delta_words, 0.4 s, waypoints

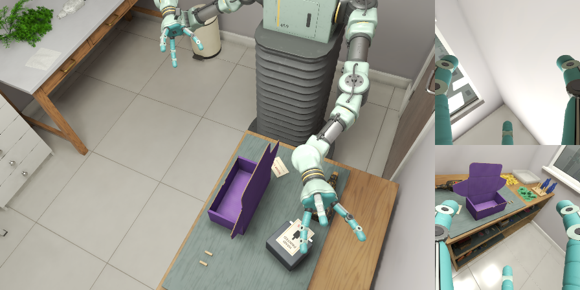R -234 899 1005, 21 37 -91, -98 15 -16, 142, tips 0 -82 147, 71 41 147, -71 41 147. L 181 861 286, 7 -12 -99, 97 24 3, 142, tips 0 82 147, 71 -41 147, -71 -41 147. Base. Camera 1314, -9 83 55, 99 10 0

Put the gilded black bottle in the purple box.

R right 0 L left 43 up 9 near 1 tipnear 3 cw 11 tipright 19 B500500500
